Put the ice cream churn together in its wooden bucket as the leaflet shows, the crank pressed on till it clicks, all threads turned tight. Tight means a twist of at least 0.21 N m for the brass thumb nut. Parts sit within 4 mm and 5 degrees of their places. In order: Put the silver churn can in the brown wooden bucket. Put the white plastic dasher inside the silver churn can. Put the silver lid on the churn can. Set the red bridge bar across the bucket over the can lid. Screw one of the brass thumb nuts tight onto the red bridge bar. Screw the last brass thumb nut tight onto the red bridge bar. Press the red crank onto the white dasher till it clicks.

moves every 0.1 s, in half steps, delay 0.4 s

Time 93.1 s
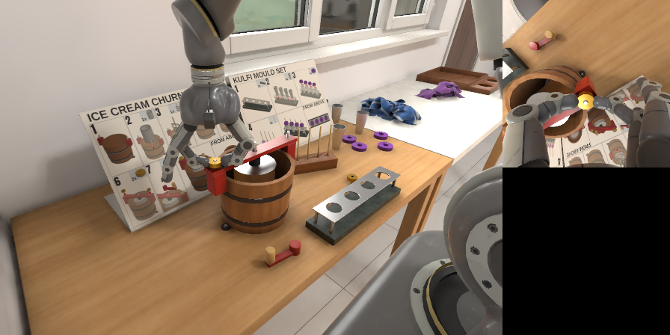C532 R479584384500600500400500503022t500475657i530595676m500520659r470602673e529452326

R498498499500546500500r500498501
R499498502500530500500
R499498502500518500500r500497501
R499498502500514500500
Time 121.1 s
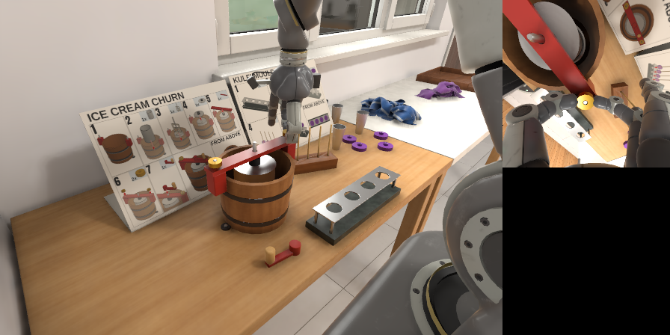C532 R521583420500600500504500600023t500474657i530599674m500521659r470600674e532459339

R501500498500608500500
R500500500500608500500
R500500500500610500500
R501500498500608500500e470508495
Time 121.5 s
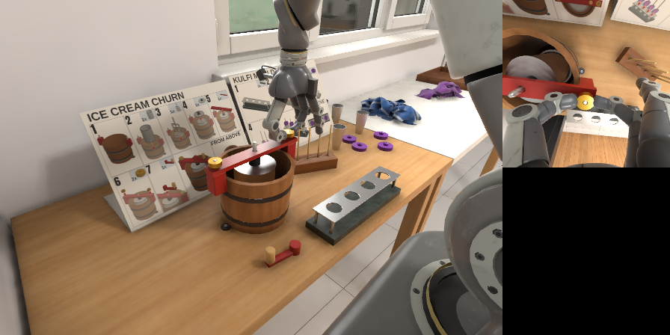C532 R521583420500600500577500564023t500474657i530595676m500521659r470595676e526460337

R501500498500608500500
R500500500500608500500
R498500499500608500500t500507497m500490495
R498500499500608500500t500502499m500496499
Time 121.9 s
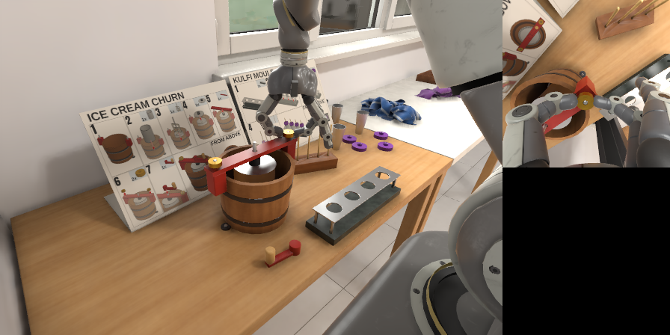C532 R521583420500600500599500486023t500474657i530594676m500521660r470595676e518462336

R498500499500594500500t500499500m500501500
R500500500500516500500t500498500m500501500
R502500501500434500500t500496500m500502500
R504500501500396500500t500495500m500503500
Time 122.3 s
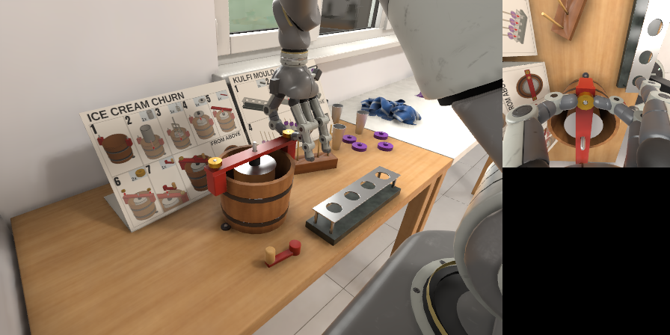C532 R521583419500600500556500417024t500474657i530594676m500521660r470595676e510465334

R502500501500390500500t500495500i500514493m500506499r500514493
R498498501500390500500t500498500i500520489m500505500r500520489
R499498502500390500500i500522486m500503500r500522486
R500500500500392500500i500516489r500515489
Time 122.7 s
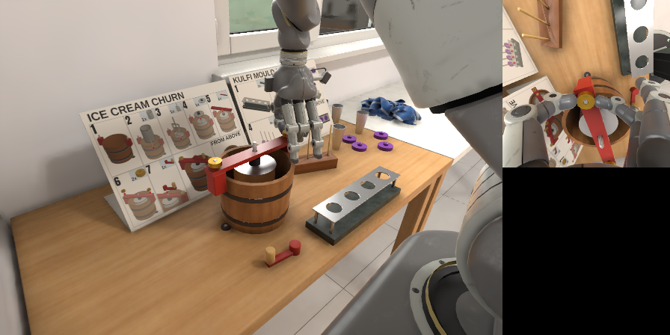C532 R521583419500600500543500410028t500472658i530594676m500524660r470595676e508466334

R500500500500392500500i500512491r500511491
R500500500500392500500
R499498502499392502500i500503497r500504496
R499500502499392502500r500502498
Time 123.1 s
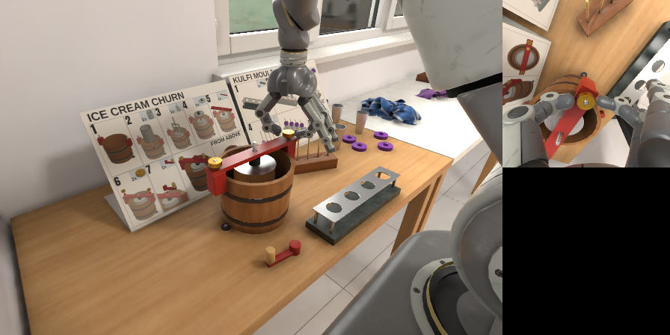C532 R521583420500600500596500473037t500468657i530612667m500529660r470613667e517462336

R499500502500392500500i500501499r500502499
R498500499500392500500
R498500499500392500500
R500500500500394500500i500504496
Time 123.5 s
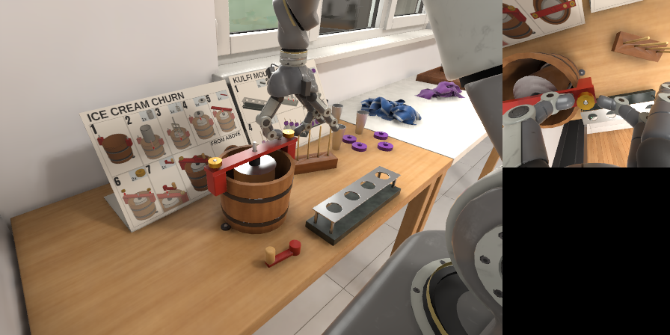C532 R521583420500600500585500553037t500469657i530624658m500529660r470623658e525460337

R499500498500392500500i500503497
R499500498500392500500
R500500500500392500500
R500498500500392500500
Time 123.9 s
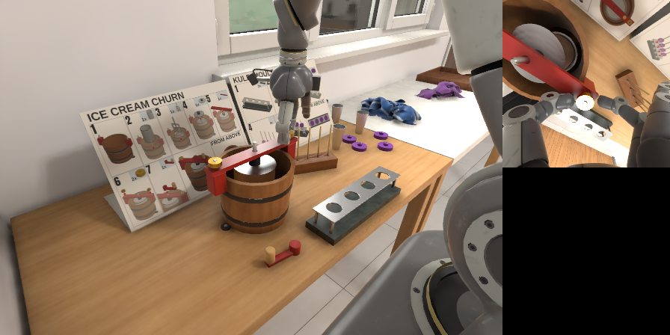C532 R521583420500600500518500598037t500469657i530622659m500529660r470625656e532459339

R500498500500394500500t500504500i500502498m500496500
R501500498500392500500t500505500m500495500
R501500498500400500500
R500500500500440500500t500504500i500503497m500495500
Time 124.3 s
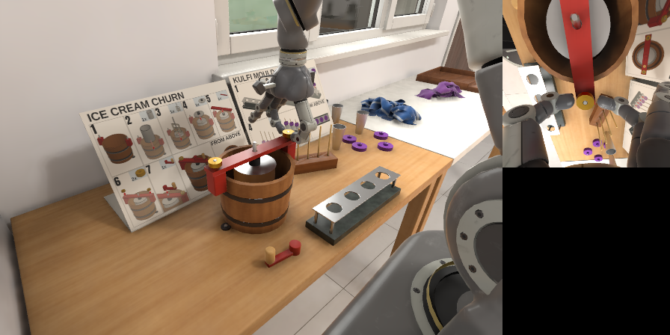C532 R520583420500600500439500579037t500469657i530622659m500529660r470625657e538458340

R498500499500480500500t500499500m500499499
Rt500503499i500501499m500493497r500497502
Rt500507496i500498502m500487493r500494505
R500500500500508500500t500510495i500494505m500484492r500493506
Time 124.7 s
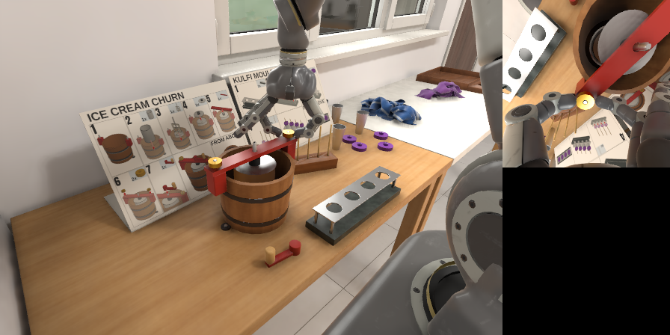C532 R521583419500600500401500510029t500472657i530621660m500525660r470625657e544458341

R499500502500546500500i500492506r500492506
R501498502500588500500t500512496i500492506m500483493r500492506
R501498502500608500500i500494504r500492506
R502498501500610500500i500494504r500492505
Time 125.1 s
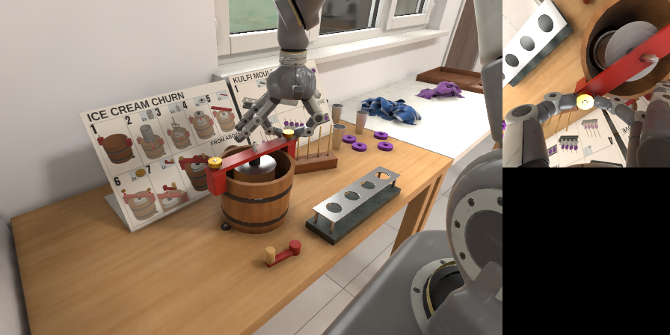C532 R520583419500600500400500501025t500473657i530619662m500521659r470622659e544458341

R502500501500608500500t500512495i500495503m500483492r500492505
R502500501500608500500t500511495i500495503r500492505
R502500501500608500500t500510495i500496503m500484492r500492505
R502500501500608500500i500495502m500485493r500492504
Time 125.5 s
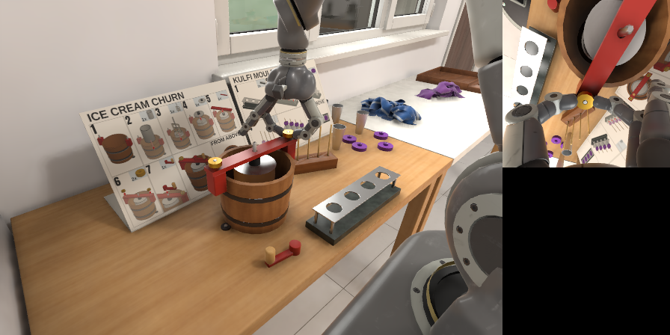C532 R521583420500600500416500554023t500474657i530611668m500520659r470613666e540458340

R502500501500608500500t500509496i500498501r500495502
R502500501500608500500i500500499r500497501
R502500499500608500500i500497501m500486493r500496502
R502500499500608500500
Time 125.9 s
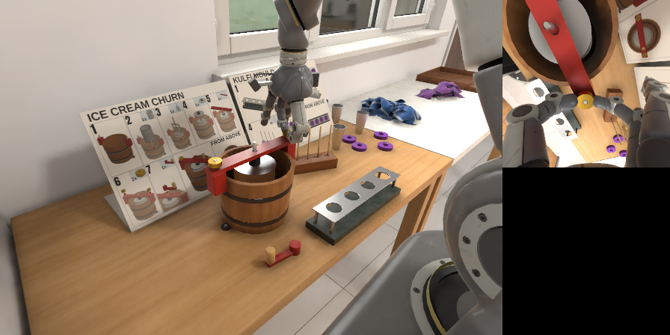C532 R521583420500600500484500599023t500474657i530606672m500521659r470603672e534458339

R501500498499610502500i500494503r500497501
R501500498499610502500i500494503
R501500498500608500500e473508494
R501500498500608500500
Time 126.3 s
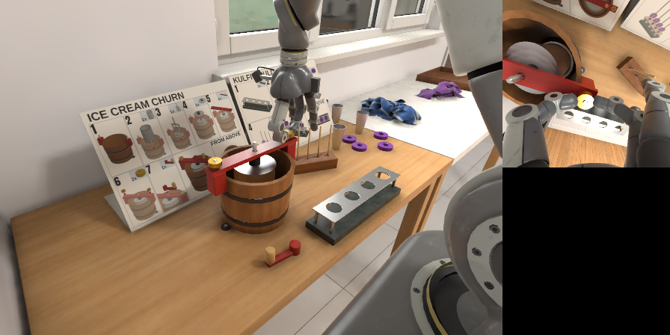C532 R521583420500600500562500579023t500474658i530602673m500521659r470597675e527459338

R501500498500608500500
R499500498500608500500
R499500498500608500500
R499500498500608500500t500507497m500489495
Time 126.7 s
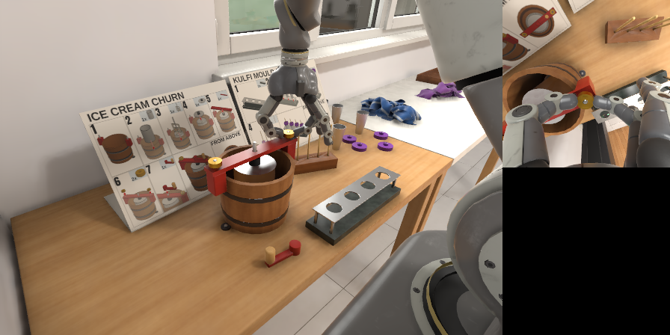C532 R521583419500600500600500506023t500474658i530596676m500521659r470594676e521461336

R498500499500608500500t500502499m500496499
R498500499500592500500t500499500m500501500
R500500500500514500500t500498500m500502500
R502500501500434500500t500497500m500503500
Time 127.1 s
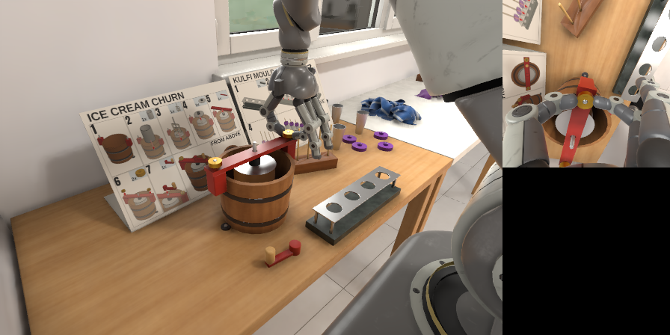C532 R521583419500600500572500430023t500474658i530595676m500521659r470594676e512464334

R502500501500396500500t500496500m500504500
R502500501500390500500t500495500i500515492m500505500r500514493
R500500500500392500500t500497500i500520488r500517491
R501498502500392500500t500499500i500521487r500521488
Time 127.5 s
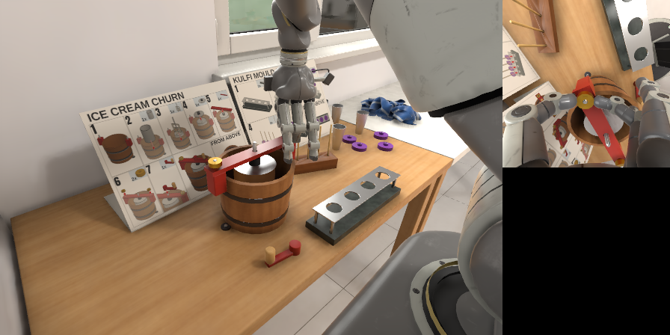C532 R521583419500600500527500404027t500472658i530595676m500522660r470594676e506467334

R501498502500390500500t500501500i500516489r500517488
R499500502500390500500i500511491r500513490
R500500500500392500500i500507494r500506495
R500500500500394500500
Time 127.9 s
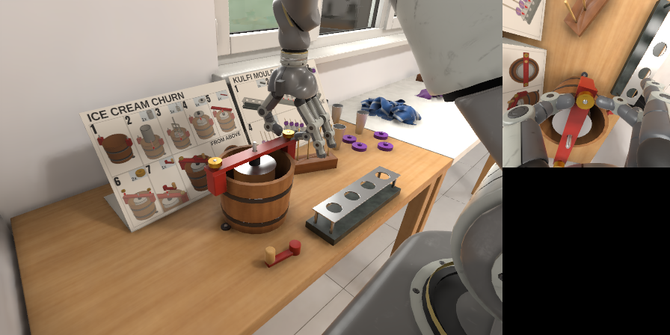C532 R521583419500600500588500453036t500468658i530606671m500527660r470605671e515463335

R500500500500392500500r500505496
R499500502499392502500
R499498502499392502500
R498500499500392500500
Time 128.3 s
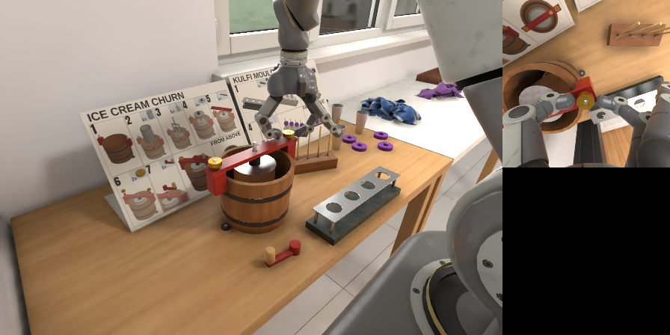C532 R521583420500600500594500534036t500469658i530622659m500528660r470620661e523460337

R498500499500392500500r500502498
R498500499500392500500
R500500500500394500500
R498500499500392500500
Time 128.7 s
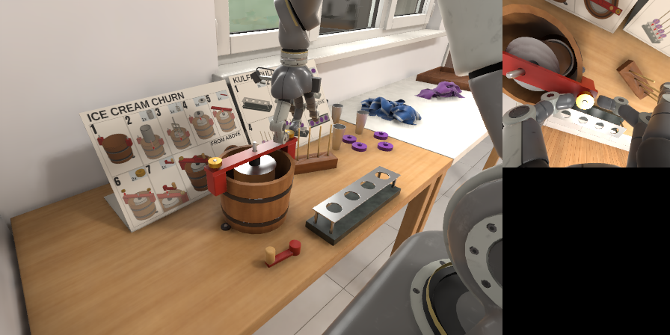C532 R521583420500600500538500593036t500469658i530624657m500528660r470623658e530459338

R498500499500392500500r500503497
R500500500500392500500t500504500m500496500r500502498
R501500498500392500500t500505500m500495500
R501500498500400500500
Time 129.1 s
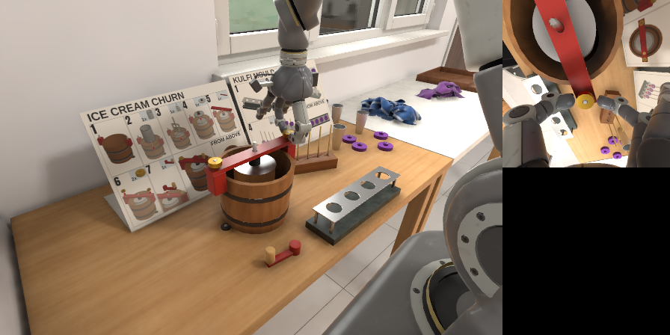C532 R521583420500600500457500590036t500469658i530624657m500528660r470623659e536458340

R500498500500438500500t500504500m500495500
Rt500500499m500498499
R498500499t500503498i500495504m500492496r500499500
Rt500508495i500493506m500486492r500496503
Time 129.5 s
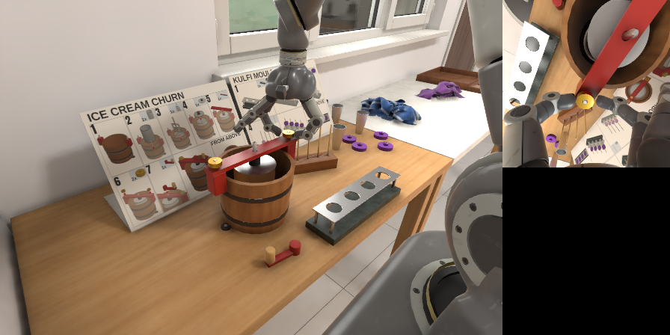C532 R521583420500600500404500528031t500471658i530624657m500525660r470622659e542458341

R500500500500504500500t500510495i500493506m500484492r500493505
R500498500500524500500t500512495i500492506m500483492r500494504
R500498500500546500500i500492506r500496503
R500498500500556500500i500492506
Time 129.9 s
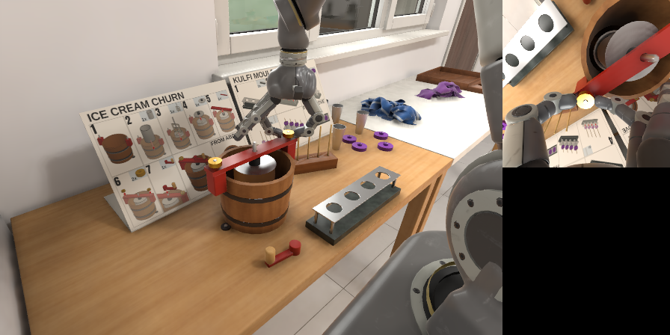C532 R521583419500600500400500501026t500473658i530623658m500522659r470621660e544458341

R500498500500558500500t500509497i500495503m500487495r500501499
R500498500500556500500t500503499i500501499m500495498
R500500500500548500500t500499500i500505496m500500499
R500500500500508500500t500497499m500502499r500503498
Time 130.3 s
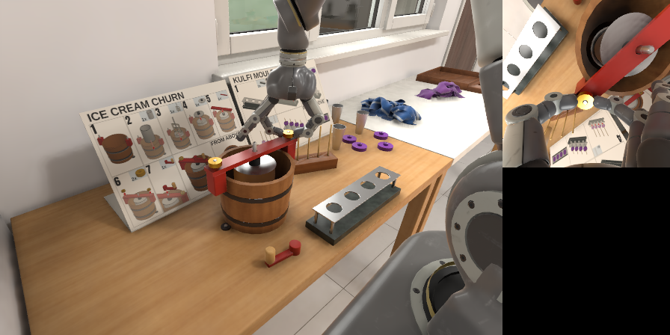C532 R521583420500600500402500519023t500474657i530614666m500521659r470608671e543458341

R498500499500464500500t500496499m500503499
R500500500500446500500t500496500m500503500
R500500500500442500500t500499500m500501500
R500500500500442500500i500502499m500501500r500506496
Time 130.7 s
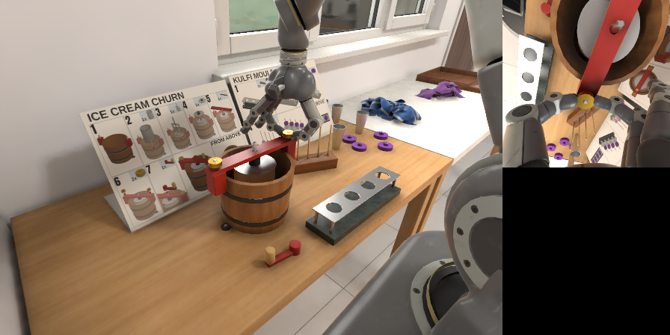C532 R521583420500600500418500557025t500474658i530612667m500522659r470604673e540458340

R501500498501448498500i500506496m500502501r500512491
R499500498500468500500t500501501i500507494r500509494
Ri500506495r500513490
R500500500500500500500i500503497r500510492
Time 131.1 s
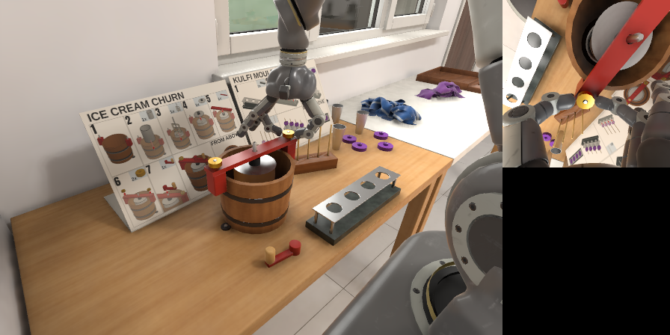C532 R520583420500600500404500527032t500470657i530615665m500525659r470605672e542458341

Ri500503497r500509492
R500500500500502500500i500505496
R502500501500516500500r500503497
R502500501500526500500
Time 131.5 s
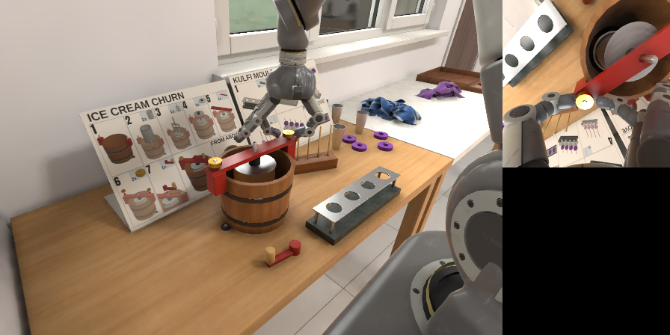C532 R520583419500600500400500501033t500470658i530620661m500526660r470615665e544458341

R500500500500518500500
R500498500500508500500i500503497r500501499
hold
R500500500t500504500i500502498m500496501r500501499
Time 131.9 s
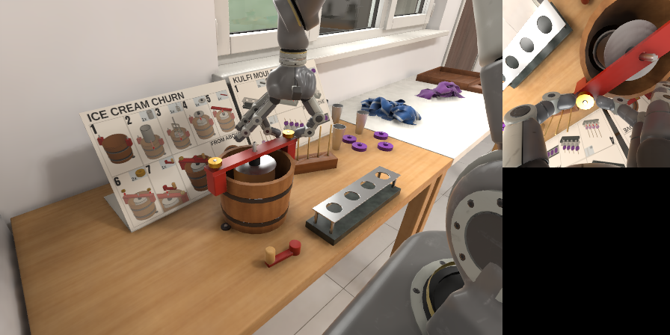C532 R521583419500600500400500506032t500471658i530621660m500526660r470623658e544458341

Rt500505500
Rt500505500m500495500
Rt500501499m500497498r500500501
Rt500509495i500499500m500484491r500496504
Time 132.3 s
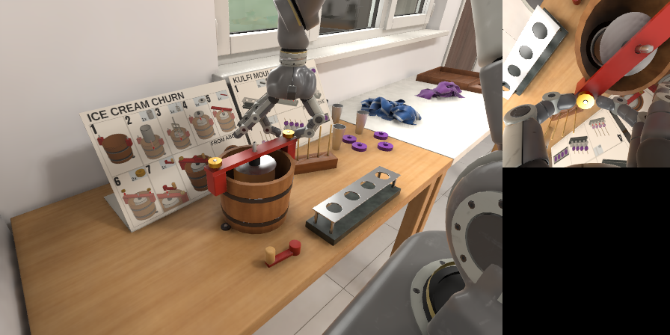C532 R521583419500600500401500515032t500471658i530622659m500526660r470624657e543458341

Rt500517490i500496503m500472482r500493506
R500500500500506500500t500521487i500493505m500468478r500493506
R500498500500544500500t500521488i500494504r500492506
R499496502500586500500t500523488i500496503m500467479r500492506
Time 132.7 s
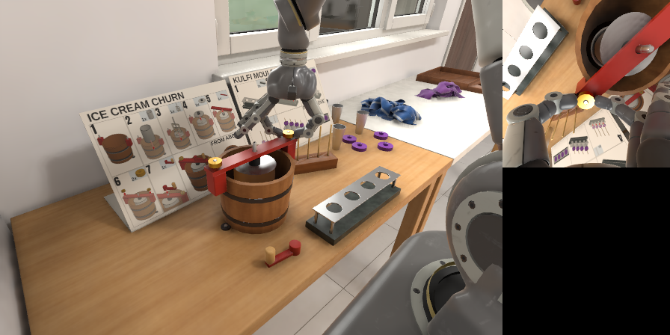C532 R521583419500600500401500515026t500474658i530622660m500523660r470625657e543458341

R499496502500604500500i500499501r500492506
R501496502500606500500r500492505
R501498502500606500500i500501499r500492505
R501498502500606500500m500466478r500492505
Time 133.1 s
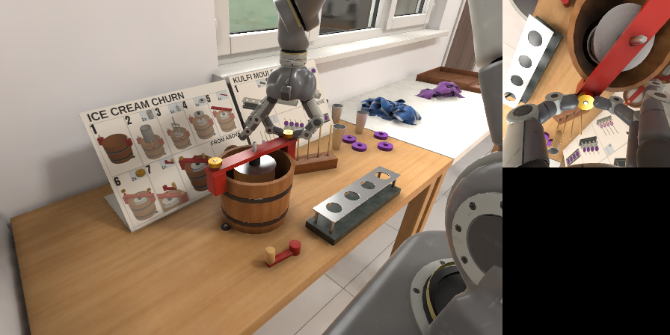C532 R521584420500600500407500538022t500476656i530609670m500521658r470616664e542458341

R501498502500606500500r500492505
R502498501500606500500i500497502
R502498501500606500500t500523487i500495503
R502498501500606500500e478502496
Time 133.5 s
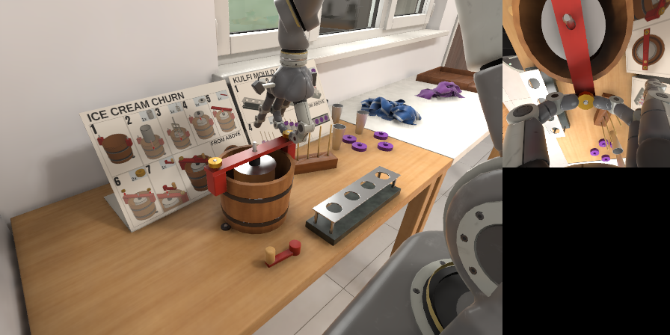C532 R521584420499600500464500593022t500476657i530608670m500521659r470606671e536459340

R502498501500606500500
R502498501498606499500
R502498499498606499500i500498501
R502498499500604500500
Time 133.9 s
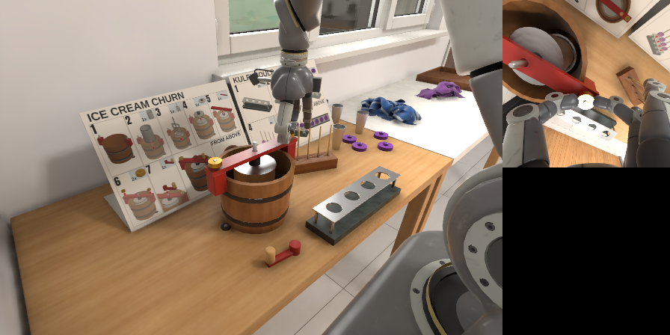C532 R521584420499600500543500590022t500476657i530605672m500521659r470600675e530459338

R502498499500598500500
R502498499500588500500
R502498499500576500500i500498501
R502496499500566500500
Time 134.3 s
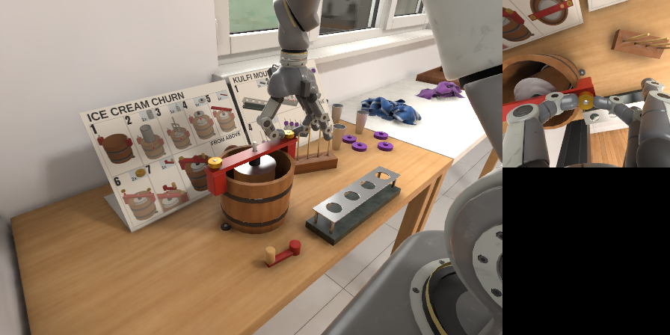C532 R521584420500600500595500531022t500476657i530603673m500521659r470599675e524460337

R502498499500556500500
R502498499500548500500
R502496499500542500500
R502498499500534500500
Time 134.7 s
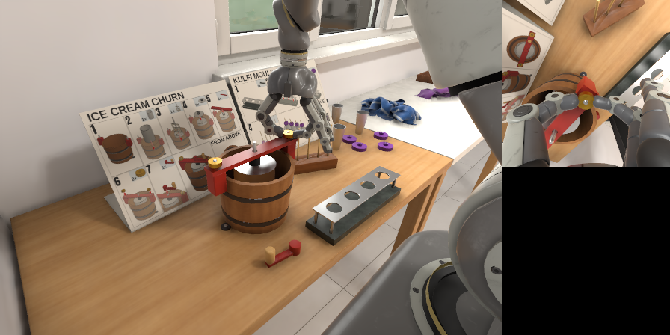C532 R521584419500600500595500468021t500476657i530601674m500521659r470599675e518462336

R501498498500528500500
R502498499499524502500
R502498499499520502500
R502498499500516500500
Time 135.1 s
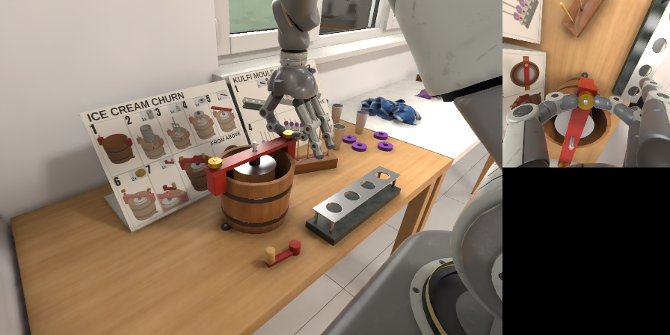C532 R521584419500600500578500437022t500476657i530600674m500521659r470599675e513463335

R502498499500510500500
hold
hold
R502496499t500512494m500481491
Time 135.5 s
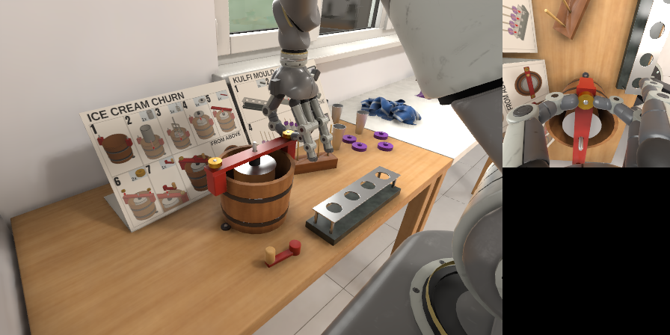C532 R521584419500600500567500426022t500476657i530600674m500521659r470599675e512464335

Rt500501500m500499500
R501494498t500499500m500501500
Rt500498499m500502499
R501496498t500497499m500502499
R501494498t500501499m500499499
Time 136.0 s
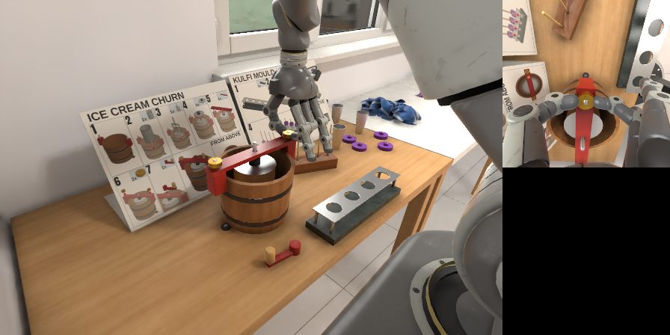C532 R521584419500600500565500424022t500475657i530600674m500521659r470599675e511464335

R501476496t500494499i500508495m500507500r500508495
R499460489500496500500t500494500i500514491r500514491
R501462469502490499500t500495501i500515490m500506501r500519487
R501476446503484497500t500498501i500515489r500515489
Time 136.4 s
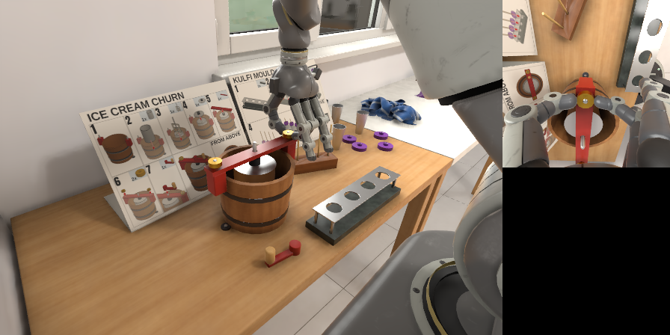C532 R521583419500600500565500424028t500472658i530600674m500523659r470599675e511464334

R500498423504472495500i500512491r500512491
R501520404506464495500m500501500r500507494
R502534394506460493500i500504496r500504496
R501542390506458493500i500502498r500501499
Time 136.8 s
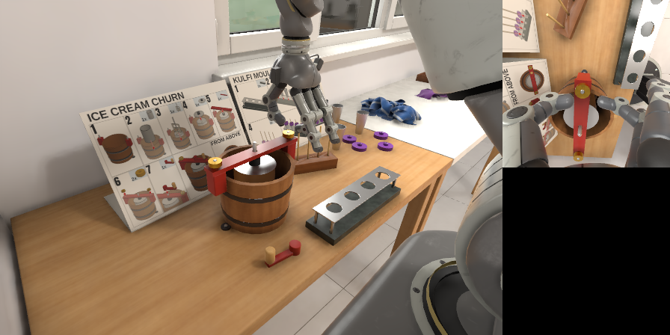C532 R521576416500600501567500426039t500467657i530612667m500529660r470612667e514460329

R501544392506464495500
R502546394505474497500r500503497
R503550407502486499500r500504496
R501560425r500504496
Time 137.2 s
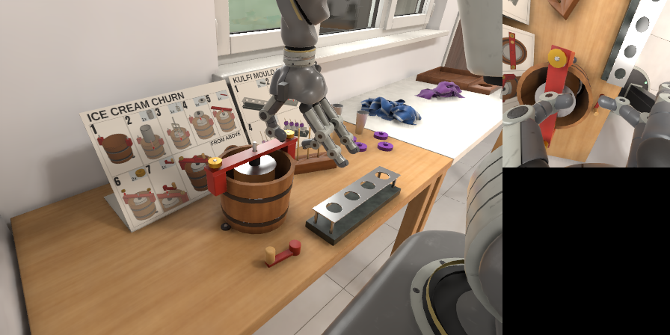C532 R522579396503600506584501445040t500467658i530623658m500530660r470621660e521450314

R499576456
R500590479
R502590494
R502580499
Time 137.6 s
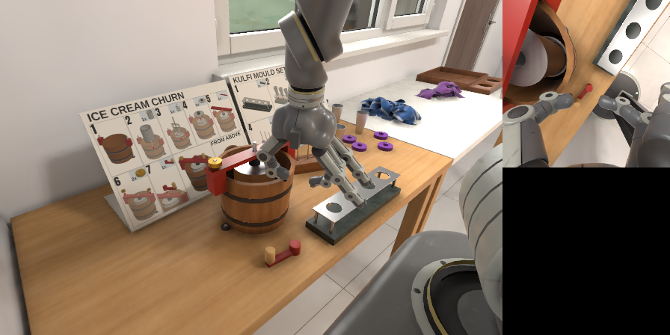C532 R523590374503599511593501464040t500467658i530625657m500531660r470620661e529445304

R500562500
R498542501
R499522502
R500508500
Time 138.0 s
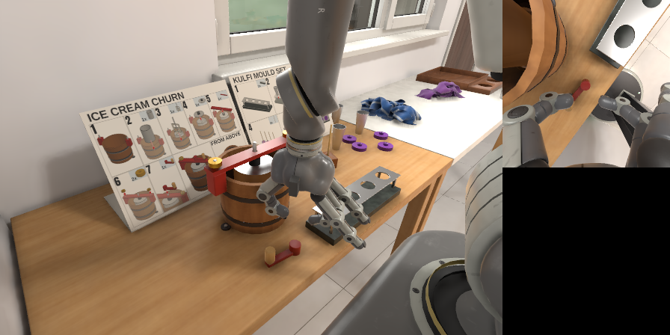C532 R522608367504599510593500464040t500467658i530625657m500531660r470621660e519451315

hold
R500500500
hold
hold
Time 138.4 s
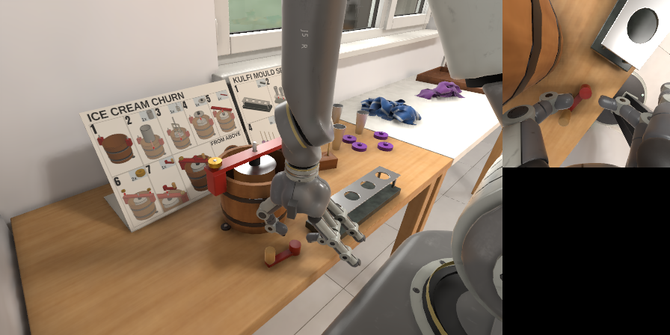C532 R522619367504599510593500464040t500467658i530625657m500531660r470621660e518457327

R500518500
R500536500
R500540500
R500532500
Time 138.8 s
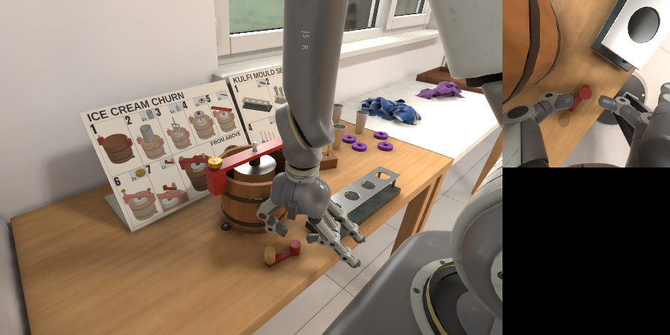C532 R522619367504599510593500464040t500467658i530625657m500531660r470621660e518457327

R500518500
hold
hold
Rt500505500m500496500r500504497
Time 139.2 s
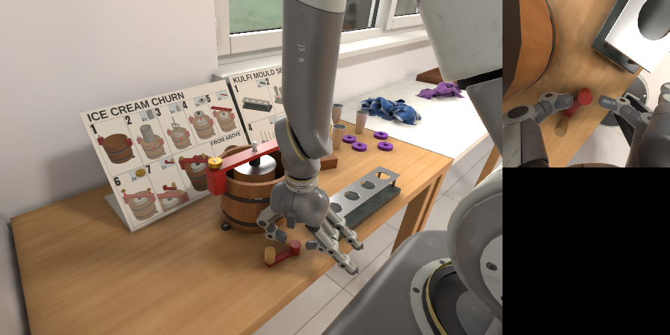C532 R522625367504599510593500464040t500467658i530625657m500531660r470621660e519461335

Rt500512500m500488500
Rt500504499i500498502m500495498r500502498
Rt500501500i500500501m500498500r500501499
Rt500501500m500496500r500501499
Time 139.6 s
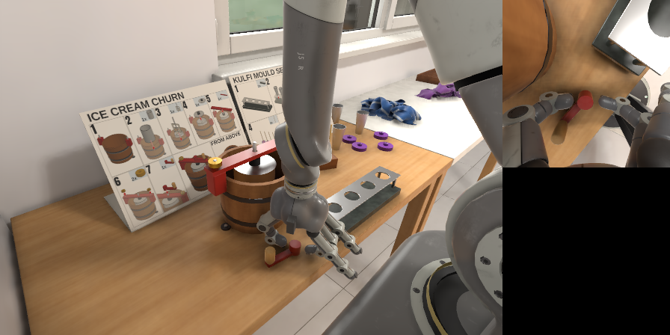C532 R523627367504599510593500464040t500467658i530625657m500531660r470621660e520462338

Rm500496501
Rt500504500
Rt500501500m500500501
Rt500505497i500499500m500491496r500497503
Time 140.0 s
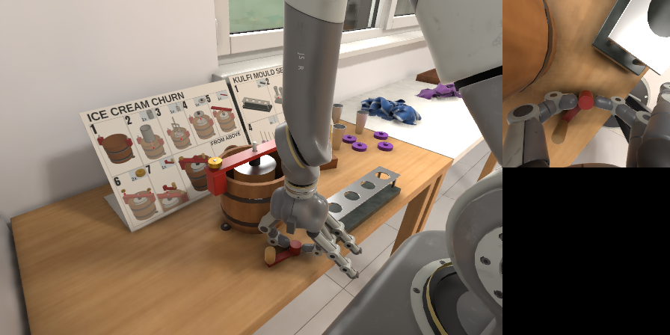C532 R522627367504599510593500464027t500473658i530624657m500524659r470624658e520462338

Rt500510494i500496503m500483490r500493506
Rt500514492i500493506m500477486r500493506
Rt500513493i500493505m500479488r500492506
Rt500514494i500495504m500478489r500492506
